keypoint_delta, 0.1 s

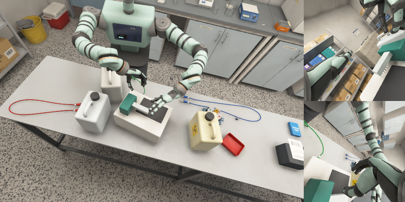R -6 600 451, 24 89 -38, 85 0 53, 46, tips 13 10 104, 20 68 105, 5 69 105. L 104 625 346, -34 89 -31, 63 46 63, 25, tips 47 -87 62, 23 -121 81, 4 -129 86. Base. Camera 853, 9 85 52, 99 -11 0

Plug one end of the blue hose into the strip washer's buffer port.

R486501494495499501491499490t500500500i500500500m500500500 L500500499503503504497499498t499500500i500500500m499500499 B500500500
